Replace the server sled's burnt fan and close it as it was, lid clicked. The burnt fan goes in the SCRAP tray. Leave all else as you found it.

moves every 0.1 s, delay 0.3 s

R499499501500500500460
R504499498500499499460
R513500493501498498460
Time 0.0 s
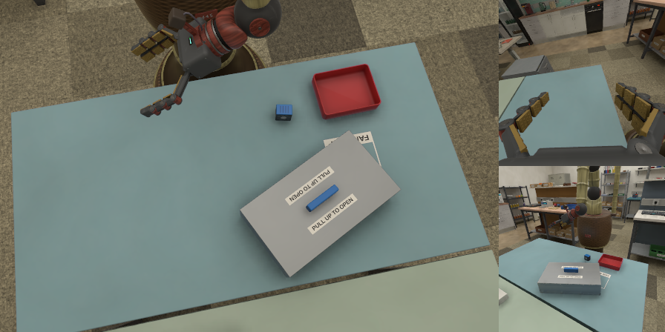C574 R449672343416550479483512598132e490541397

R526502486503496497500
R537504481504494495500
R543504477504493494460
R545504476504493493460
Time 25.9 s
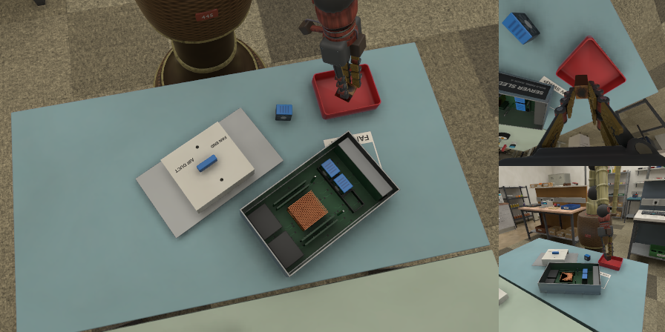C574 R563704361531593482551500586027e503550415

R500518502
R498512500
R498508501499500500514
R499503501
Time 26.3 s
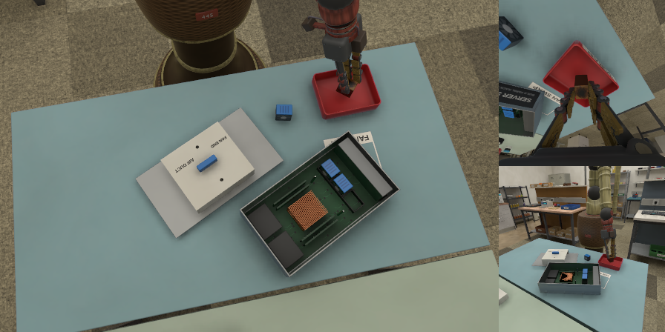C574 R565711366530594482551500586027e505556416

R499501501500500500500
hold
hold
hold
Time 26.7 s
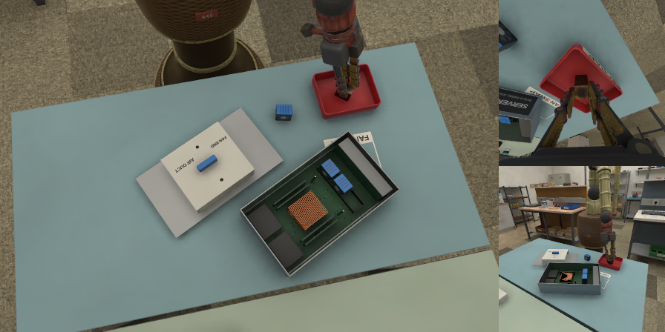C574 R565715366530593481551501586027e505560416

hold
hold
hold
hold
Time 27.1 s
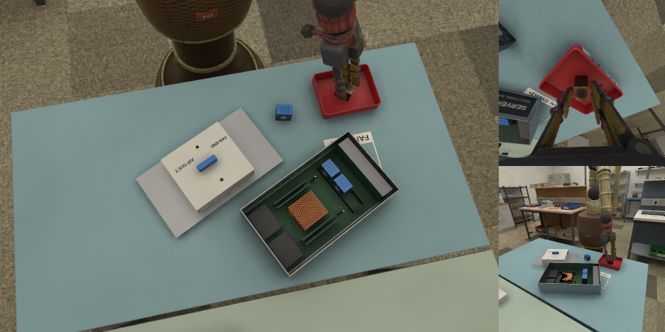C574 R565716366530594482551500586041e505560416

R499488501
R498476501
R494463498500498500500
R486458496500496501500
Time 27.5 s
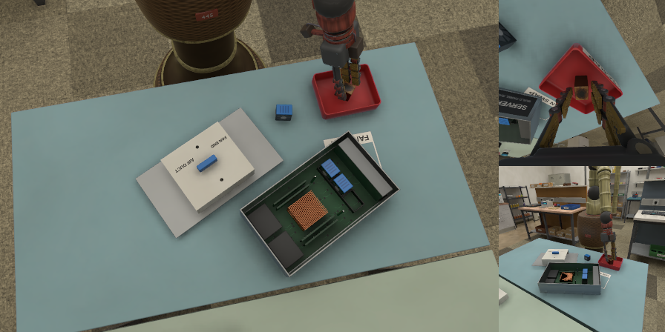C574 R565716366530593482551500586041e505560416

R473463491501492502500
R461474486501487503500e476483495
R452486482501484504500e476492490
R449495481501483504500
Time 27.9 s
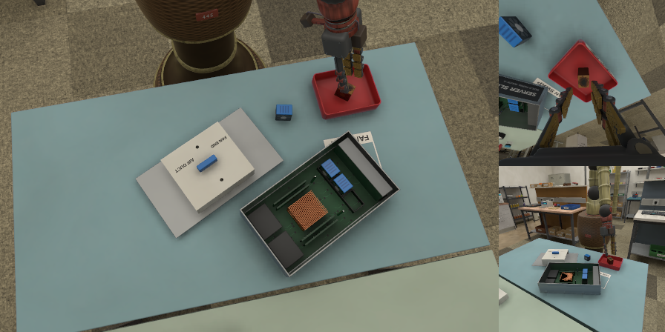C574 R563702365531593482548501588041e501549418

R448500481501482505500
R450502482501483505500
R456512485501485504500
R466522488501489503500
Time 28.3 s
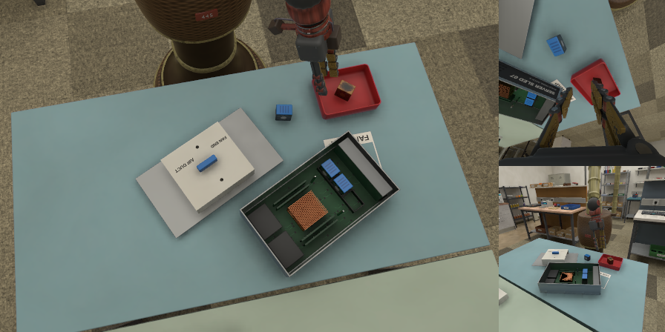C574 R545695358530595490528501596041e490544416

R479524494500493502500
R491519498
R497510501
hold
